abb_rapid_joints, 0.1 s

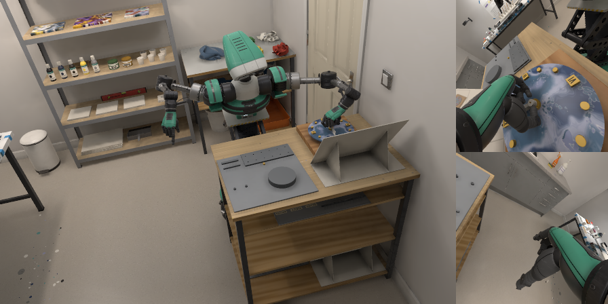R joints 70 121 -37 121 97 -69 32, 400 -475 178, -1 -1 -100, 94 -35 0, 70, tips 15 -12 123, 16 102 125, 6 44 74, -10 40 66, -22 39 60. L joints 98 75 -72 83 124 -96 -77, 486 377 79, -1 -1 -100, 1 100 -1, 13, tips 17 -27 106, 17 -66 108, 6 -45 68, -10 -41 60, -22 -40 54. Torso joints 160. Base. Camera 2096 -413 1246, -80 10 -59, 21 97 -12
T_ROB_R: MoveAbsJ [70.1,120.9,-37.4,120.7,96.9,-68.7,31.9], vmax, fine, tool0;
T_ROB_R: g_MoveTo 70.1;
T_ROB_R: Set_thumb [15.3,-12.0,123.1];
T_ROB_R: Set_index [15.5,102.4,124.8];
T_ROB_R: Set_middle [6.3,43.8,74.2];
T_ROB_R: Set_ring [-9.7,39.8,66.5];
T_ROB_R: Set_little [-21.6,39.1,60.1];
T_ROB_L: MoveAbsJ [97.9,74.8,-72.2,83.0,124.3,-95.6,-76.6], vmax, fine, tool0;
T_ROB_L: g_MoveTo 13.2;
T_ROB_L: Set_thumb [17.3,-27.2,105.9];
T_ROB_L: Set_index [17.3,-66.0,108.3];
T_ROB_L: Set_middle [6.3,-44.8,68.4];
T_ROB_L: Set_ring [-9.9,-40.5,59.7];
T_ROB_L: Set_little [-22.0,-40.3,53.9];
Set_torso [160.1];
Set_base [0.0,0.0,0.0];

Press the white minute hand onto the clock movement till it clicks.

T_ROB_R: g_MoveTo 69.8;
T_ROB_R: Set_thumb [15.7,-11.6,123.1];
T_ROB_R: Set_index [15.4,105.3,123.7];
T_ROB_R: Set_middle [6.2,43.9,73.9];
T_ROB_R: Set_ring [-9.7,39.9,66.4];
T_ROB_R: Set_little [-21.4,39.1,60.0];
T_ROB_L: MoveAbsJ [98.0,74.7,-72.1,82.9,124.3,-95.8,-76.4], vmax, fine, tool0;
T_ROB_L: g_MoveTo 12.7;
T_ROB_L: Set_thumb [17.0,-26.8,106.0];
T_ROB_L: Set_index [17.1,-66.2,108.2];
T_ROB_L: Set_middle [6.3,-43.7,72.8];
T_ROB_L: Set_ring [-10.0,-40.6,63.7];
T_ROB_L: Set_little [-21.2,-39.6,57.1];
Set_base [0.1,0.2,0.0];
